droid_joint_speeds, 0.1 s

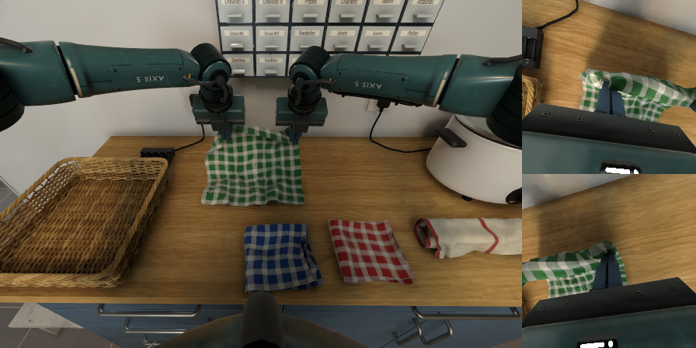R joints 102 20 -104 75 -96 70 -122, 620 -88 1038, 39 0 -92, -1 -100 -1, 2. L joints 106 19 -109 75 -91 68 -123, 619 94 1042, 39 0 -92, 0 -100 -1, 1. Torso joints 424. Base. Head 0 42. Camera 113 0 1359, 74 0 -67, 0 -100 0

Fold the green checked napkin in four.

[-0.10, -0.14, -0.04, -0.32, -0.13, -0.16, -0.12, 1.00, -0.15, -0.12, -0.04, -0.29, -0.14, -0.18, -0.05, 1.00, 0.000, 0.000, 0.000, 0.00, 0.00, 0.00]
